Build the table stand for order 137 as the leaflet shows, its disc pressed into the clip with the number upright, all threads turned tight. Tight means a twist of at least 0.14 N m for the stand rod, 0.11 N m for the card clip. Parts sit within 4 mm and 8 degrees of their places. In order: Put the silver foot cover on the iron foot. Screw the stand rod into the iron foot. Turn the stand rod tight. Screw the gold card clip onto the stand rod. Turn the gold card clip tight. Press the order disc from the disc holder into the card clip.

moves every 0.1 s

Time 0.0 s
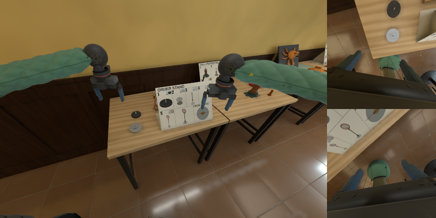C539 R564590359500600500599500490110e673549297 L429584371500600500599500490110e322546307

R501499499 L501499499
L502503499
L505511501
L508522503
L512534505
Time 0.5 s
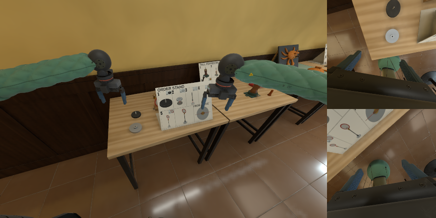C539 R564590359500600500599500489110e673549297 L432590372500600500599500489110e323548309

L514543506
L516548507e512516519
L517550508e512516519
L517550508e514518520
L517551508e514519520
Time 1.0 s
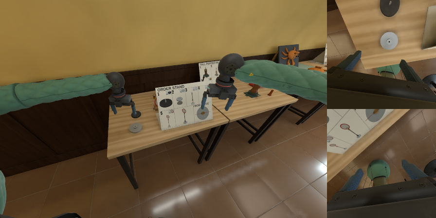C540 R564590359500600500599500490110e673550297 L440616376500600499599500489110e328556316

L517551508
L516550507
L515545507
L512538505
L509526504
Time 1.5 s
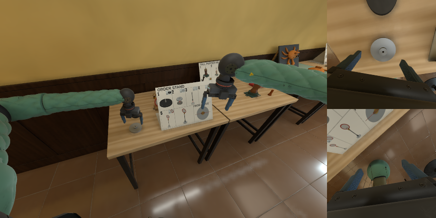C540 R564589359500600500599500489110e673549297 L447639380500600499599500490110e334566324

L506514501
hold
L500499499
hold
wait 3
L500498498
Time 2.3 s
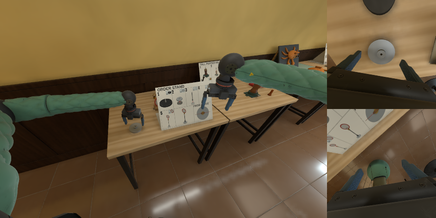C540 R564589359500600500599500489110e673549297 L448642380500600500599500489110e336568325

L500497498
hold
hold
hold
L500505500e505502505
L500512500e505504505
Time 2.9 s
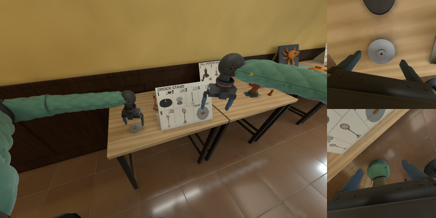C540 R564589359500600500599500489110e673549297 L448642380500600500599500490110e336568325

L500519500e505506505
L500521500501500500500e506509505
L500518500e505510504
L500513499
hold
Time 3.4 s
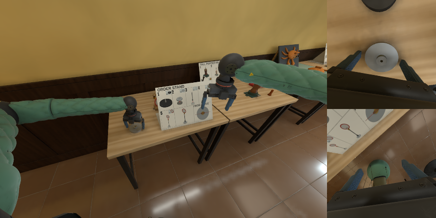C540 R564589359500600500599500489110e673549297 L448651381500600500599500490110e337571326

L501501499
hold
L500499499500500500460
L500498499500500500460
L500498499500500500460
L500499499500500500460
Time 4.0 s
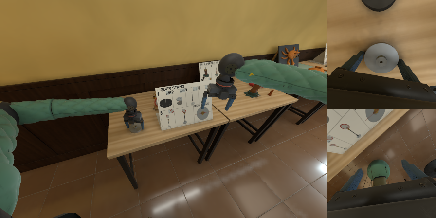C540 R564589359500600500599500489110e673549297 L448653381500600500599500490097e337571326

L500499499500500500460
L500499499500500500490
L500499499500500500490
L500499499500500500490
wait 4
L500491499
L500482499500501500500
L501477502500507500500
L502477508500513500500
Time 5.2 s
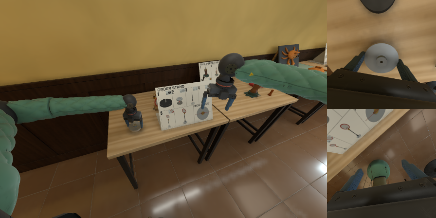C540 R564589359500600500599500490110e673549297 L448647381500600500599500486088e336569326

L504477518500517500500
L506478529500518500500
R500499499 L507480538500517501500e519491522
L507481544501517501500e522491524
L508483545501518500500e525494525
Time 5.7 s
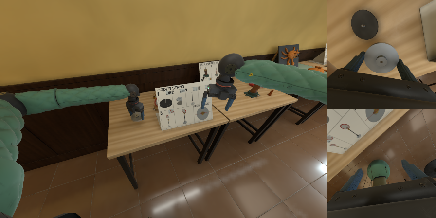C540 R564590359500600500599500489110e673549297 L451638397500600500590500457088e343565333

L508487543501518500500e524497523
L507493536500519500500
L505500527500519500500
L502508516501517500500
L501511509501514500500
